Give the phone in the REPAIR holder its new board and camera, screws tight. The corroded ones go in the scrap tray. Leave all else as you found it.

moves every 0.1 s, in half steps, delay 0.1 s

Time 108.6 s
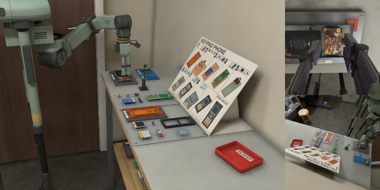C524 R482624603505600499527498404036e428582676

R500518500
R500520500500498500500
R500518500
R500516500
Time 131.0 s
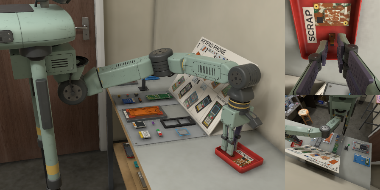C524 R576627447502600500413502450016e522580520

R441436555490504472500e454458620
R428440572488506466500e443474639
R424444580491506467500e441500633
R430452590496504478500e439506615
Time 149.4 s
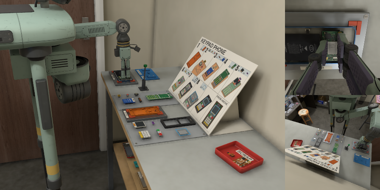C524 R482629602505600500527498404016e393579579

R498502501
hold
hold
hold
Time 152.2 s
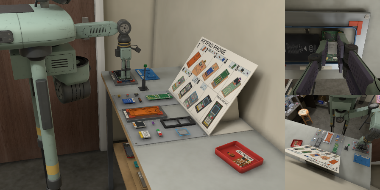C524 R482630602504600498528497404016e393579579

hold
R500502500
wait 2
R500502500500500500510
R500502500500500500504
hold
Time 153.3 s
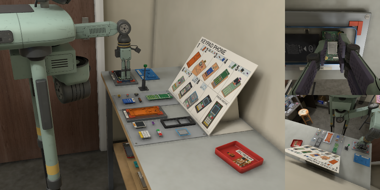C524 R482630602504600498528497404020e393579579

R500472500
R500466500500500500519
R500472500
R500482500
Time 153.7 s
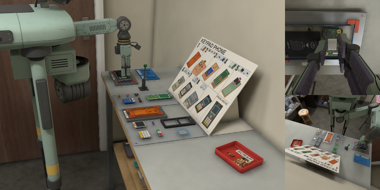C524 R482624602504600498528497404024e394576579

hold
hold
hold
hold
hold
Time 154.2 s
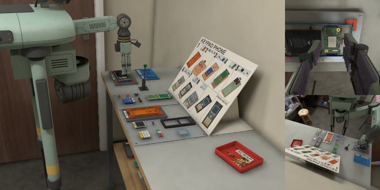C524 R482623602504600498528497404039e394576578

R502492499
R505482496504500499500
R512460487513500495500
R522438477522500490500
R532422465529502487500e502484493
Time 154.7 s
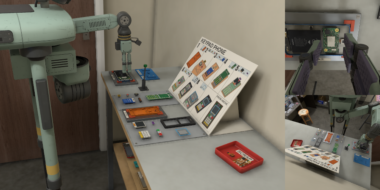C524 R484616601506600505528503404039e394571576

R543418455531502485500e517502511
R554426443519502489500e540498522
R558442435503502497500e564486526
R560468430484504510500e595490534
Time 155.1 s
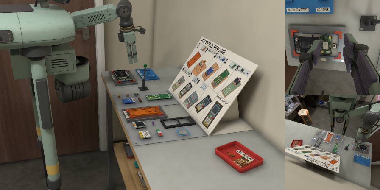C524 R493600590515596522528517405039e401570580

R557492433471504521500e608490534
R545506448469502521500
R528510465476500517500
R511508483488500508500
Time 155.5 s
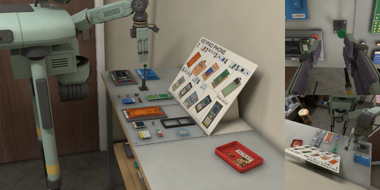C524 R504598578503600504525503403039e419568585

hold
R500500500498502501500
hold
R500500500500500500500
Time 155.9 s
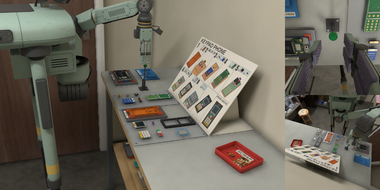C524 R505599577500600500524500403039e421568585

R500502500
R502510499501500502500
R504524501499500504488
R506548500500500506500
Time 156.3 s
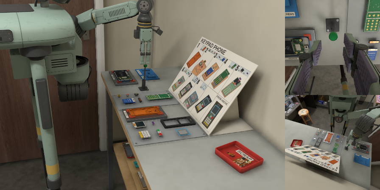C524 R505600577499600500524501403039e421568586

R504566499499500504500
R500576500499500503500
R498574501
R496556501
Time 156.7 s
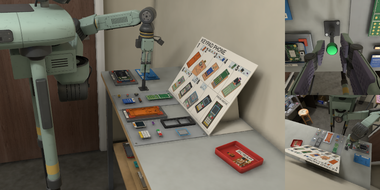C524 R506615577496600500524501403027e421575588

R497532499
R499512498
R500504500
hold
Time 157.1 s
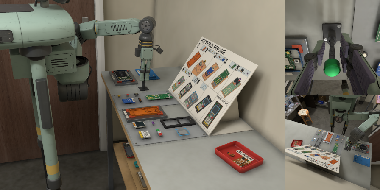C524 R506621576496600500524501403027e420577589

hold
R500500500500500500473
hold
hold
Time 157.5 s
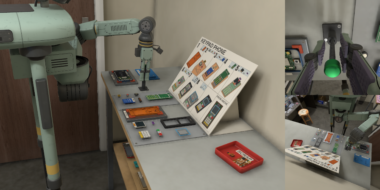C524 R506621576496600500524501403021e420577589

hold
hold
hold
hold
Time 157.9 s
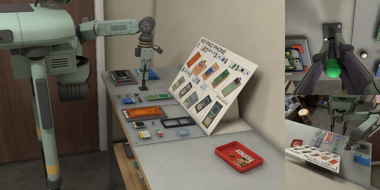C524 R506621576496600500524501403006e420577589

hold
hold
hold
R500488500
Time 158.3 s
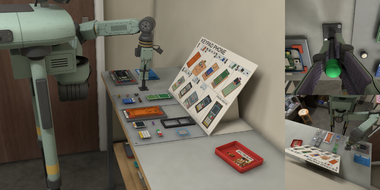C524 R506621576496600500524501403006e420577589

R502474499
R502450499
R503432501500498500500
R505434509502484499500
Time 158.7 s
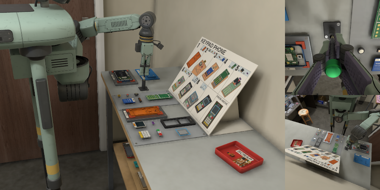C524 R506611577496600500525501403006e421572587

R509446520502466499500e511470488
R510470535502440499500e508484493
R513490548503418497500e504496499
R513504555503406497500e502500499
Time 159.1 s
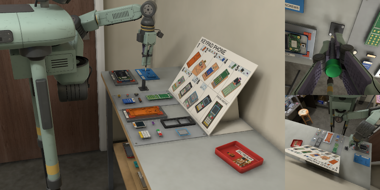C524 R508604583497600500562501421006e423568586

R514508557502400495500e504510505
R516514558503398497500e505504502
R517518560501398497500e508490497
R516522562502396499500e511484494
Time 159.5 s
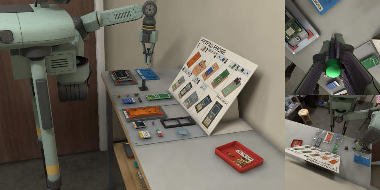C524 R511607596500600499599500484006e425568586

R516526564502398499500e514492497
R518528562502402499500e520516510
R518530557502408499500e521520512
R513530544502428499500e517512507
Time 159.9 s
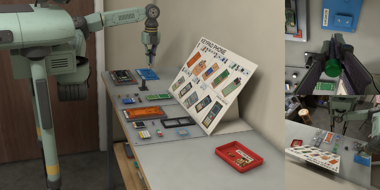C524 R515612609500600499584500554006e429570587

R508526529502452499500
R503518514502476499500
R501512504
hold
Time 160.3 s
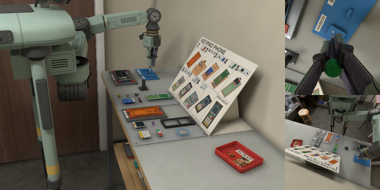C524 R516617613500600500570500571006e430571587

R500502500500500500500
hold
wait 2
R500500500501500502500
R498500501
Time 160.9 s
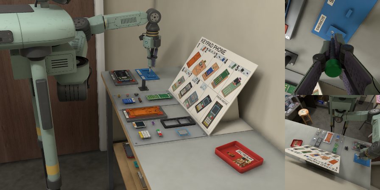C524 R516617613500600500570500571006e430571588

R499502503498500501500
hold
R500500500
hold
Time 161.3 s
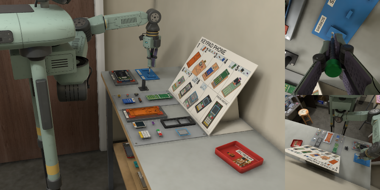C524 R516617613500600499570501571006e430571588

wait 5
R501500502
hold
R500500500
hold
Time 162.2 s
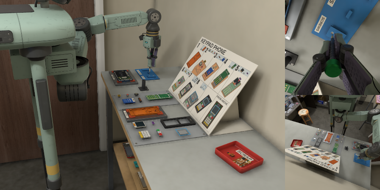C524 R516617613500600500570501571006e431571588

hold
R500504500
R500506500
R500508500
hold
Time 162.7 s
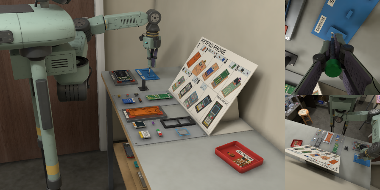C524 R516618613500600500570501571006e430571588

R500502500
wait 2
R500498500
hold
R500496500
R500496500
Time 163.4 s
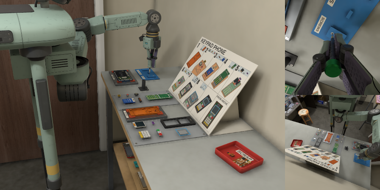C524 R516618613500600500570501571006e430571588

R500496500
R500494500
R500490500
R495488498500498500500
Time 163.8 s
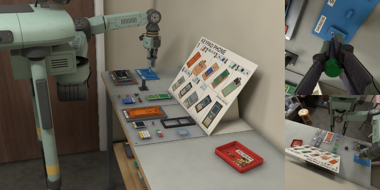C524 R516617613500600500570501571006e431571588

R485488493500492500500
R458484479502480499500
R431482467500468500500e427502492
R409486458500458500500e409522494
